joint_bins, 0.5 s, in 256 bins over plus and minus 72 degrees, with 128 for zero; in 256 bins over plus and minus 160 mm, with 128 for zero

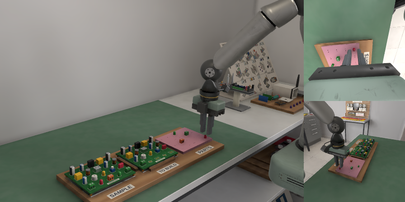R joints -67 19 -30 122 14 42 118, 351 267 911, 0 1 -100, -100 0 0, 18. Torso joints 478. Camera -305 1200 1397, 67 -67 -32, -70 -72 3

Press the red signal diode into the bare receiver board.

129 129 129 129 129 127 127 42 128
